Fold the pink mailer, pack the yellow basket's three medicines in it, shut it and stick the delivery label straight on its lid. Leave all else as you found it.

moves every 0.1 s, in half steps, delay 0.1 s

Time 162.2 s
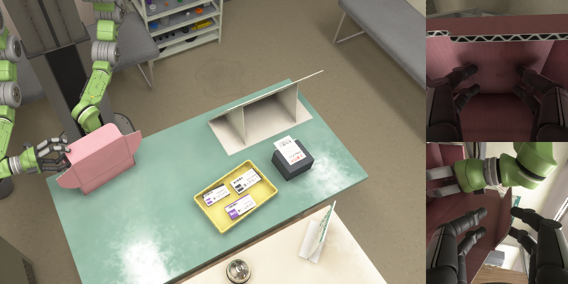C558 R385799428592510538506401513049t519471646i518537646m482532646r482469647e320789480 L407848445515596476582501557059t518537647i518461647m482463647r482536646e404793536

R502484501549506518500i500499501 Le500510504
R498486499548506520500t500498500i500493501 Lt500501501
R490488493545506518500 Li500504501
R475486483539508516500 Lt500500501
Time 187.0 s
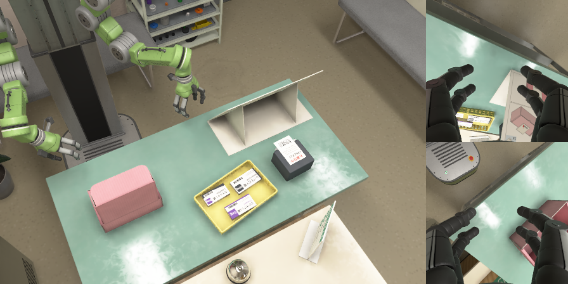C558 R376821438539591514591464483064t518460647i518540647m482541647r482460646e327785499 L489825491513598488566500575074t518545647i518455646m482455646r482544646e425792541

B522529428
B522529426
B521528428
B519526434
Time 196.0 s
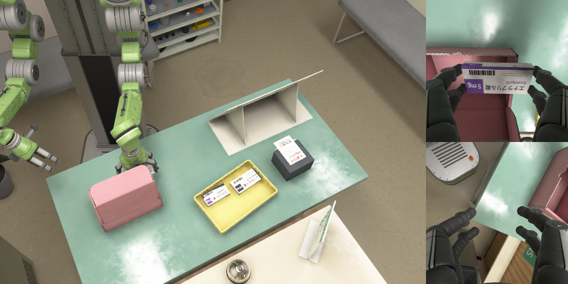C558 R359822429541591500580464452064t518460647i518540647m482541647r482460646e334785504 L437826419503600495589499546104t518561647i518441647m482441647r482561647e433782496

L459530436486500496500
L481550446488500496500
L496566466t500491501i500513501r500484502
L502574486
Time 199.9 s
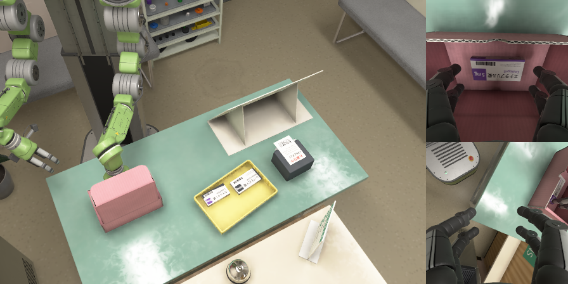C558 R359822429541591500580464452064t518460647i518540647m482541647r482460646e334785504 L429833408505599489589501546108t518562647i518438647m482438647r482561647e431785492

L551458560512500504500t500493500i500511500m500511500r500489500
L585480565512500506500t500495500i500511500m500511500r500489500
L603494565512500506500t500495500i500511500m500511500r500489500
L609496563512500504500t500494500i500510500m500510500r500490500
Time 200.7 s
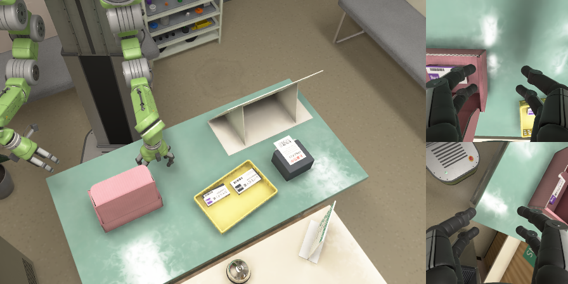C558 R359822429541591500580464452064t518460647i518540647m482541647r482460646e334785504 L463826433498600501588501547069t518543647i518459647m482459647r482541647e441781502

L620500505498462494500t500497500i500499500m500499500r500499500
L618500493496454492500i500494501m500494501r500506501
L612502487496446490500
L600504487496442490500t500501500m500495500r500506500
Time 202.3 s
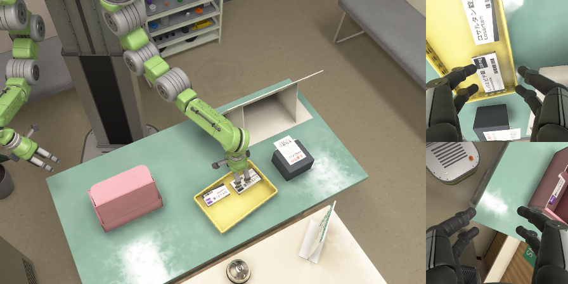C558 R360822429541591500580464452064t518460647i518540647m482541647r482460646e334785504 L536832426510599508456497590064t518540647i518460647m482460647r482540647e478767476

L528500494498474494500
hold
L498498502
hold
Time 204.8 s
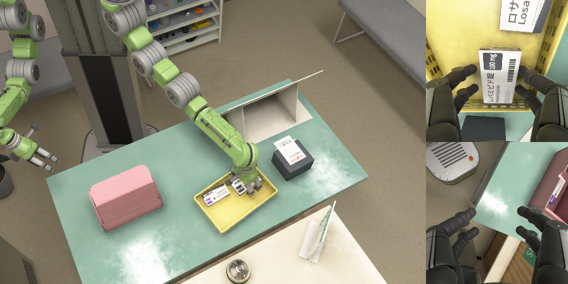C558 R360822429541591500580464452064t518460647i518540647m482541647r482460646e334785504 L543848423511599508442500581064t518540647i518460647m482460647r482540647e483768472

hold
hold
hold
hold
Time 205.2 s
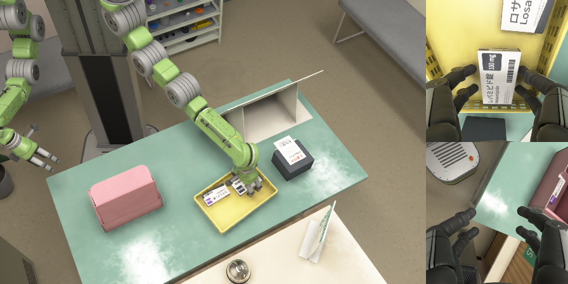C558 R359822429541591500580464452064t518460647i518540647m482541647r482460646e334785504 L542848423511599508442500581065t518540647i518460647m482460647r482540647e483769472

Lt500495500i500505500m500505500r500495500
hold
Lt500495500i500505500m500505500r500495500
Lt500495500i500505500m500505500r500495500
Lt500495500i500505500m500501500r500499500
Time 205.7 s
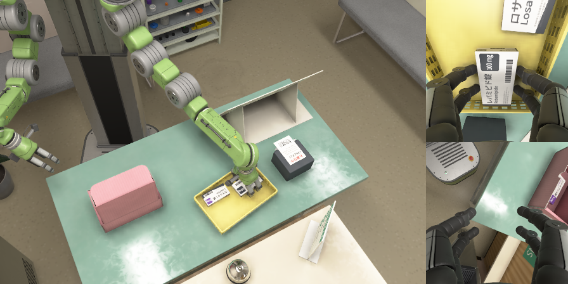C558 R359822429541591500580464452064t518460647i518540647m482541647r482460646e334785504 L542848423511599507442500581056t518534647i518462646m482464647r482535647e483769472

Lt501500500i500505500
Lt500498500i500503500m500504500r500496500
Lt500494499i500508499m500510499r500491499
Lt500490498i500513498m500515497r500485497
Lt500490498i500515498m500515497
hold
hold
Li500513498
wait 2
L496472506
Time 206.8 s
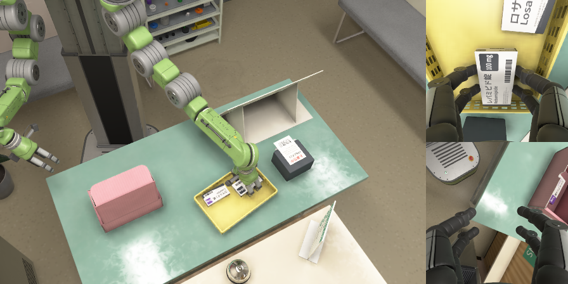C558 R359822429541591500580464452064t518460647i518540647m482541647r482460646e334785504 L542848423511599508442500581053t519533647i518464646m482465647r482534646e483769472

L496442506502502500500
L488420504500510500500
L476420506500522502500
L460438510502538504500
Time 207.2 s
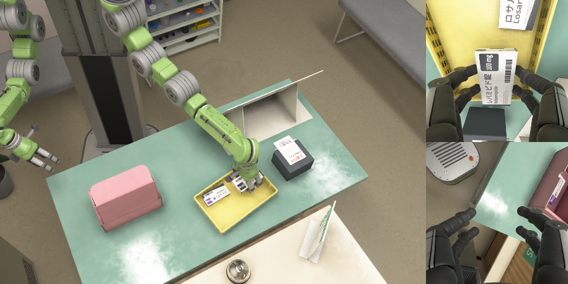C558 R360822429541591500580464452064t518460647i518540647m482541647r482460646e334785504 L541837424511599507446500584053t519533647i518464646m482465646r482534646e479766475

L448462512502550504500
L442482513502556504500
L442490513502556506500
L442492511502556506500
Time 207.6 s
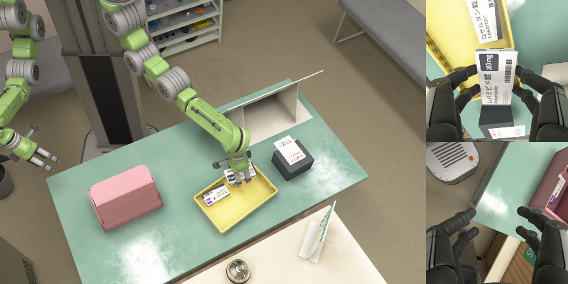C558 R359822429541591500580464452064t518460647i518540647m482541647r482460646e334785504 L531830425511599504478499598053t519533647i518464646m482465646r482534646e471770481

L442492511502558506500
L442494513502558506500
L442494513502556506500
L442492511502556506500
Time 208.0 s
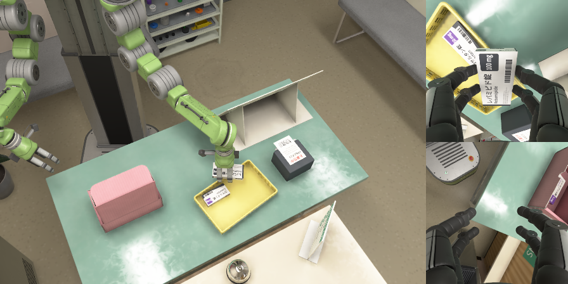C558 R360822429541591500580464452064t518460647i518540647m482541647r482460646e334785504 L519828428508600501519497598053t519533647i518464646m482465646r482534646e463774486

L442492511502556504500
L444494511502556504500
L444494511502556506500
L444492511502556506500
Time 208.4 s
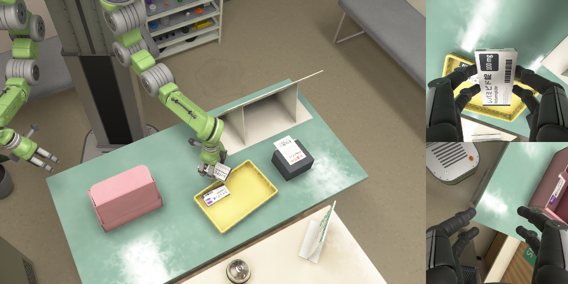C558 R359822429541591500580464452064t518460647i518540647m482541647r482460646e334785504 L507827430506600499557497582053t519533647i518464646m482465646r482534646e457777491

L440492513502556506500
L426494515502554506500
L412494517502546506500
L396496517504528506500
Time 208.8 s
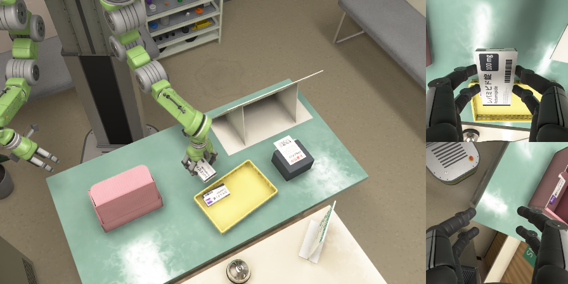C558 R360822429541591500580464452064t518460647i518540647m482541647r482460646e334785504 L494826432502600499584499554053t519533647i518464646m482465646r482534646e449778497

L386496515506512506500
L382498507506502504500
L382500495
L386500475500498502500
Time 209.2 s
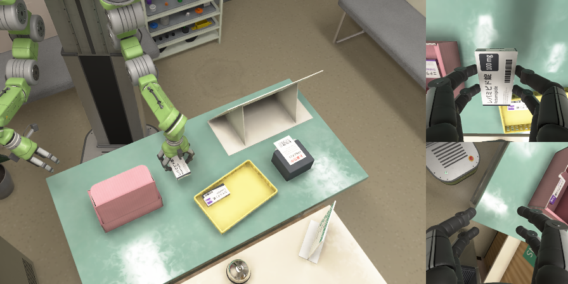C558 R359822429541591500580464452064t518460647i518540647m482541647r482460646e334785504 L470825434500600502589500546053t519533647i518464646m482465646r482534646e440777503

L390500459496498500500
L394500447494498498500
L397500445492500498500
L399500441488500496500
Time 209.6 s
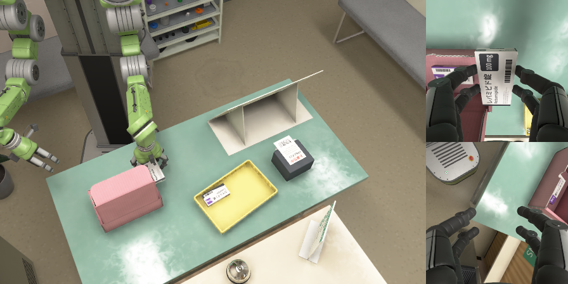C558 R359822429541591500580464452064t518460647i518540647m482541647r482460646e334785504 L448826425501600499589499546053t519533647i518464646m482465646r482534646e436777500

L407504439486498496500
L431514433486498496500
L459528434486500496500
L484550450
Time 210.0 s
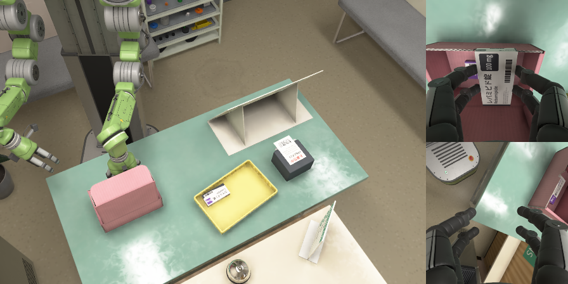C558 R359822429541591500580464452064t518460647i518540647m482541647r482460646e334785504 L431828411505599491589500546053t519533647i518464646m482465646r482534646e431778492

L500566470
L506562488498498500500
L504548498
L502534504
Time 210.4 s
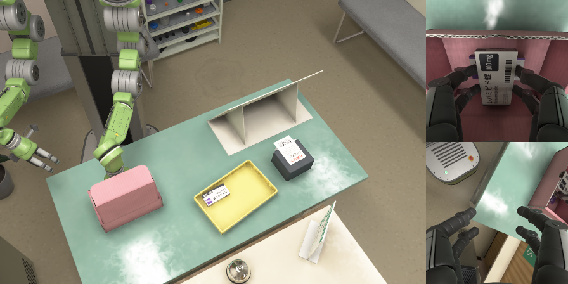C558 R359822429541591500580464452064t518460647i518540647m482541647r482460646e334785504 L430840405506599489589500546053t519533647i518464646m482465646r482534646e431783490

L500524504
L502514502498500500500
hold
hold
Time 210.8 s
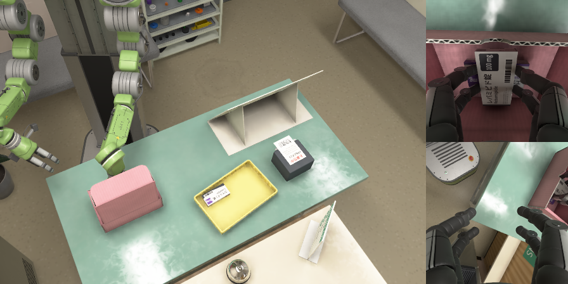C558 R359822429541591500580464452064t518460647i518540647m482541647r482460646e334785504 L430844405506599488589500546053t519533647i518464646m482465646r482534646e431785490

hold
hold
hold
L502500502
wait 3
Lt500495499i500507499m500507499r500493499
Lt500501500i500501500m500501500r500499500
Li500499500m500499500r500501500
Lt500502500i500498500m500498500r500501500
Lt500502500i500498500m500498500r500502500
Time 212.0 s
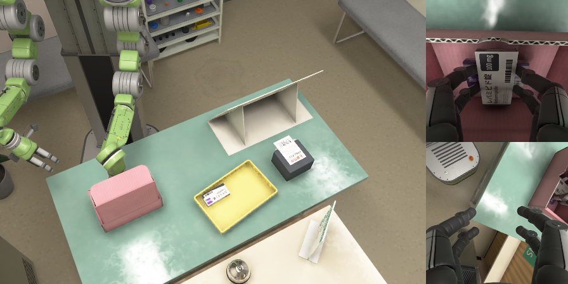C558 R359822429541591500580464452064t518460647i518540647m482541647r482460646e334785504 L430844406506599488589500546057t519535647i518462646m482463647r482536647e431785490

Lt500503500i500497500m500497500r500502500
Lt500510500i500491500m500492500r500509500
Lt500517500i500483500m500487500r500513500
Lt500523499i500475500m500484500r500517500
Lt500518500i500471498m500482500r500518500
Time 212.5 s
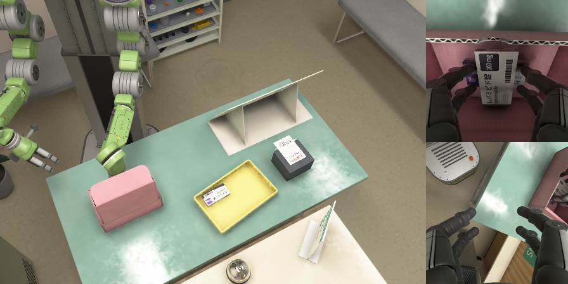C558 R359822429541591500580464452064t518460647i518540647m482541647r482460646e334785504 L430844406506599488589500546088t519552647i518448647m482451647r482548647e431785490

L500500502t500510500i500474497
Lt500503500i500494499
Li500507501r500503500
Li500511502
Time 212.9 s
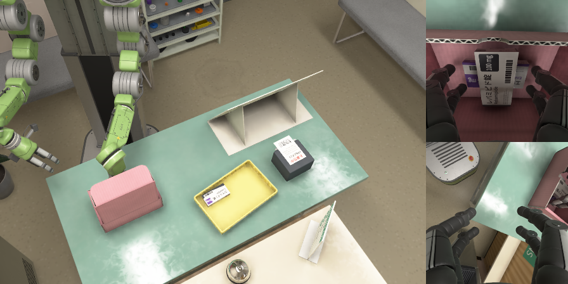C558 R359822429541591500580464452064t518460647i518540647m482541647r482460646e334785504 L430845406506599488589500546115t519562647i518431645m482439647r482561647e431785490

Li500507501
Li500504501
hold
Li500501500
L500484502
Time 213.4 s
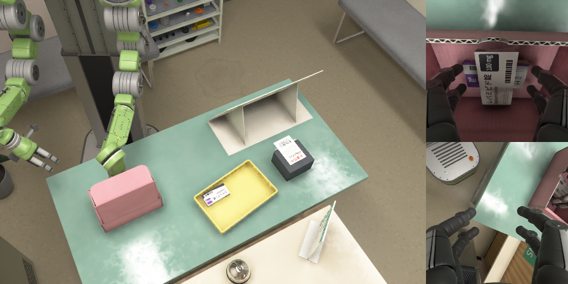C558 R359822429541591500580464452064t518460647i518540647m482541647r482460646e334785504 L430845406506599488589500546108t519562646i518438647m482439647r482562647e431785490

L498458502
L494436510
L488426526504500502500
L500434544508500504500e502480518
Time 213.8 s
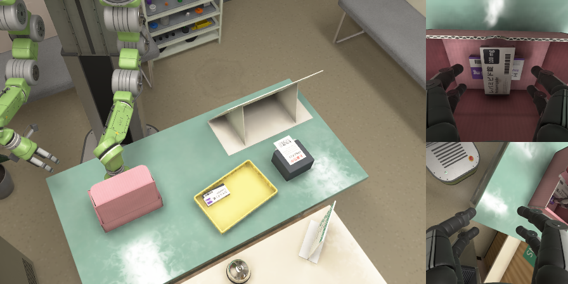C558 R359822429541591500580464452064t518460647i518540647m482541647r482460646e334785504 L429833408506599488589500546108t519562646i518438647m482439647r482562647e431780492

L529450558510500504500
L563470567512500506500
L589484567514500506500
L603494565512500506500
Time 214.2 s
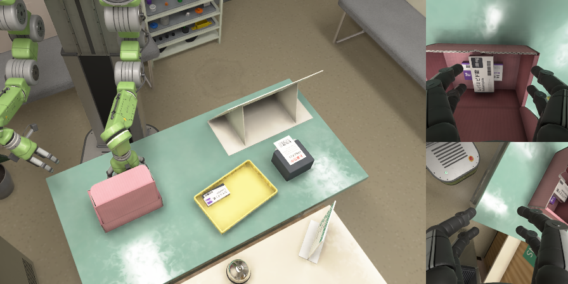C558 R359822429541591500580464452064t518460647i518540647m482541647r482460646e334785504 L440826420502600495589501546108t519562646i518438647m482439647r482562647e434778499

L609498563512500504500
L611500559510500502500
L612500553508500502500
L614500539504498500500
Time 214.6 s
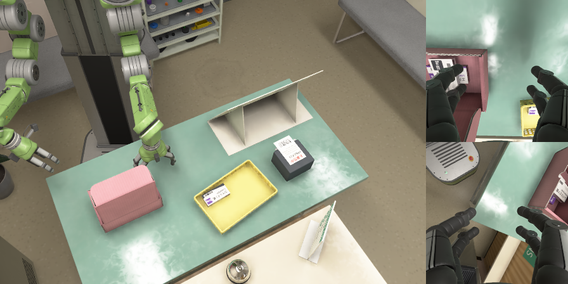C558 R359822429541591500580464452064t518460647i518540647m482541647r482460646e334785504 L463826432498600501589501546108t519562646i518438647m482439647r482562647e439777503

L618500517498498496500
L620502499494498494500
L622502483492498494500
L614506465490496494500
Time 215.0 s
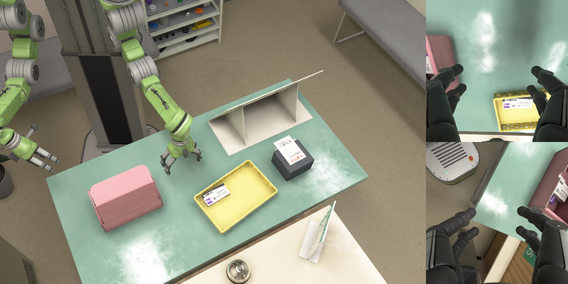C558 R359822429541591500580464452064t518460647i518540647m482541647r482460646e334785504 L487826433500600498588501547108t519562646i518438647m482439647r482562647e448778498

L601514443490494494500
L591522427490494492500
L583524419492492492500
L571520427492494492500
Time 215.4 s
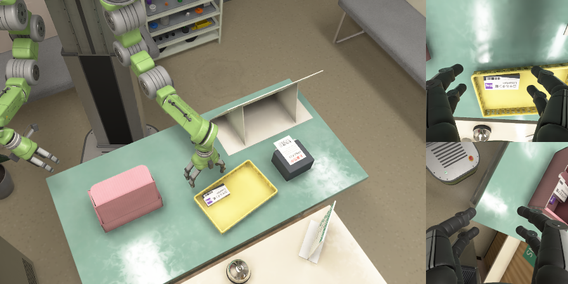C558 R359822429541591500580464452064t518460647i518540647m482541647r482460646e334785504 L507830419503600493586501551108t519562646i518438647m482439647r482562647e460778485

L553512444492496494500
L532508468
L512502486496498496500
hold
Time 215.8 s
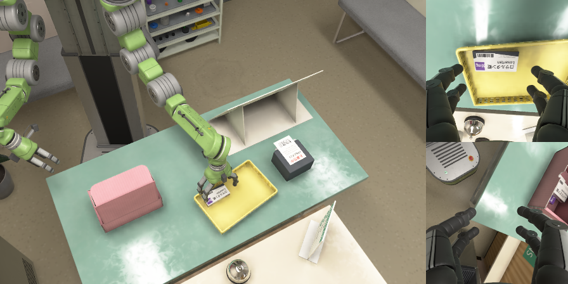C558 R360822429541591500580464452064t518460647i518540647m482541647r482460646e334785504 L515833410505599491585500553108t519562646i518438647m482439647r482562647e466776478

hold
hold
hold
hold
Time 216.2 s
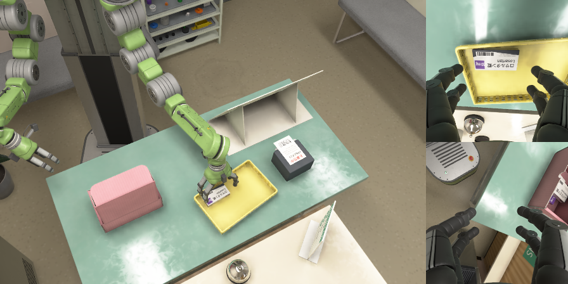C558 R359822429541591500580464452064t518460647i518540647m482541647r482460646e334785504 L515833410506599490585500553108t519562646i518438647m482439647r482562647e465776478

L498498502
L496496502
hold
hold
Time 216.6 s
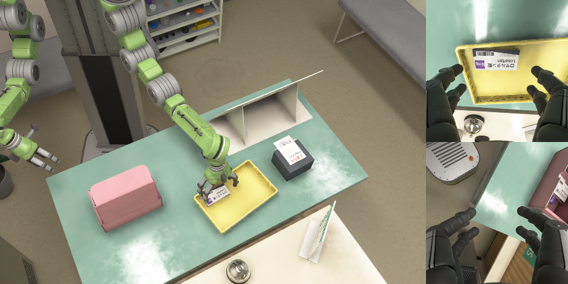C558 R359822429541591500580464452064t518460647i518540647m482541647r482460646e334785504 L515833410506599490585500553108t519562646i518438647m482439647r482562647e465776479

hold
L496520506
L494542510500498500500
L494552510
L496546506
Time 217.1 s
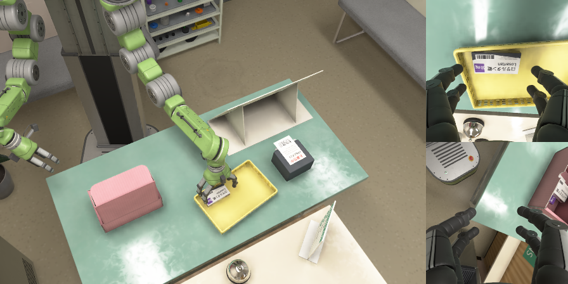C558 R359822429541591500580464452064t518460647i518540647m482541647r482460646e334785504 L514838411506599490584500554108t519562646i518438647m482439647r482562647e464779480

L498536504
L498522502
L498516502
L498514502
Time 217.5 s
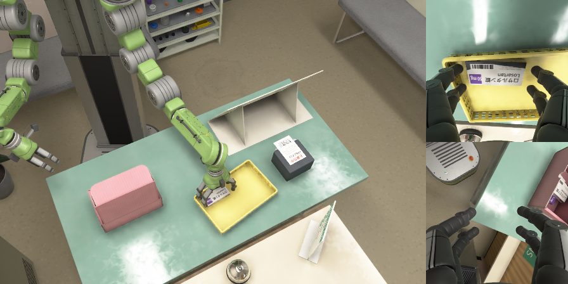C558 R360822429541591500580464452064t518460647i518540647m482541647r482460646e334785504 L514845411506599490584500553108t519562646i518438647m482439647r482562647e464781480

L504510506
L512502510
L508502506
L498504500
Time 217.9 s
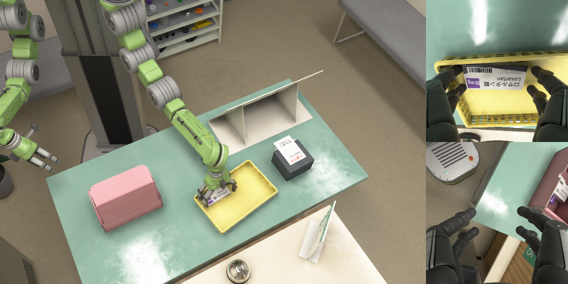C558 R359822429541591500580464452064t518460647i518540647m482541647r482460646e334785504 L516847412506599490584500554108t519562646i518438647m482439647r482562647e465782480

L494504500
hold
L496498502
hold
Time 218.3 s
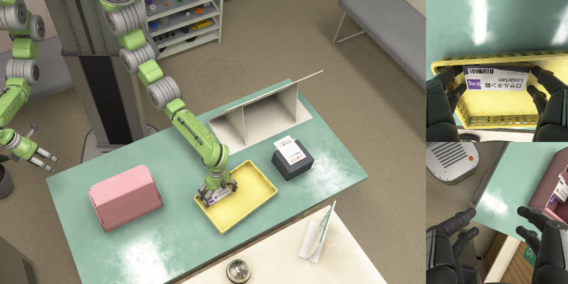C558 R359822429541591500580464452064t518460647i518540647m482541647r482460646e334785504 L515848412506599490584500554108t519562646i518438646m482439647r482562647e465782480

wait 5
Lt500495500i500505500m500504500r500496500
hold
L498498504i500506500m500504500r500496500
Lt500498500i500506500m500504500r500496500
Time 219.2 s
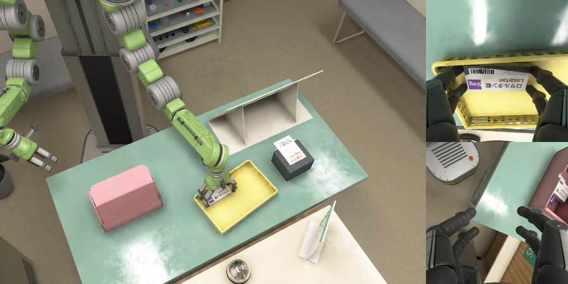C558 R359822429541591500580464452064t518460647i518540647m482541647r482460646e334785504 L515848412506599490584500554100t519558646i518442646m482442647r482558647e465782480

Lt500498500i500506500m500505500r500496500
Lt500503500i500501500r500501500
Lt500499501i500505501r500496501
Lt500494501i500511501m500508501r500489501
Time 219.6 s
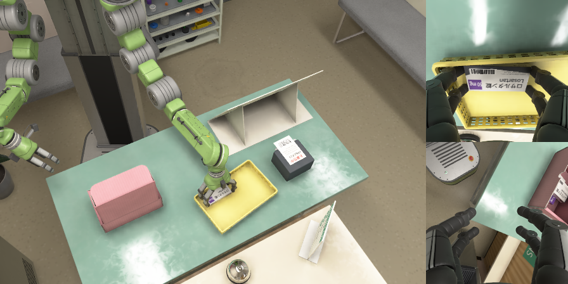C558 R359822429541591500580464452064t518460647i518540647m482541647r482460646e334785504 L515848412506599490584500554099t519559646i518444646m482445647r482558647e465782480

Lt500489501i500517501m500515501r500483501
hold
hold
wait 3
L500468502
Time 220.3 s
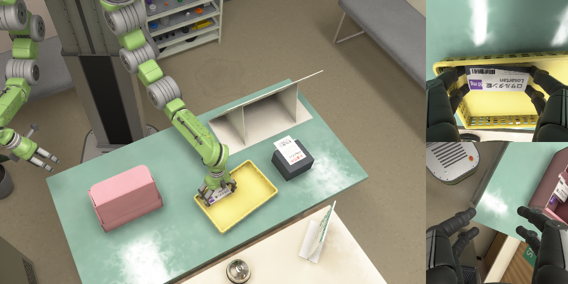C558 R359822429541591500580464452064t518460647i518540647m482541647r482460646e334785504 L515848412506599490584500554094t519556647i518446647m482446647r482556647e465782480

L498438502
L490418508500502500500
L478418522502502502500
L454432544506504504500
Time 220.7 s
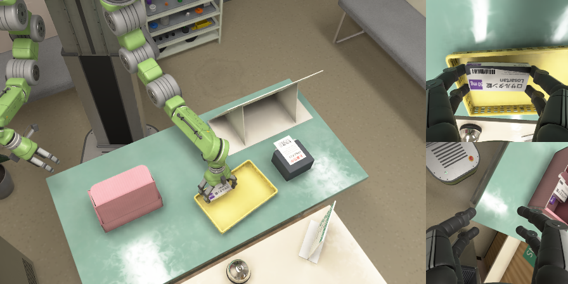C558 R360822429541591500580464452064t518460647i518540647m482541647r482460646e334785504 L514836413506599490585500553094t519556647i518446647m482446647r482556647e463778482

L429452565510508504500
L415470577512510506500
L409476577510510506500
L397484561510506508500
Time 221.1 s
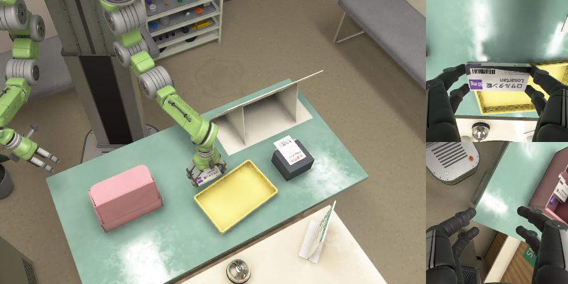C558 R359822429541591500580464452064t518460647i518540647m482541647r482460646e334785504 L500827426503600495587500548094t519556647i518446647m482446647r482556647e453778494

L390492543510504506500
L384496527510502506500
L380500515508502506500
L380500495504500504500
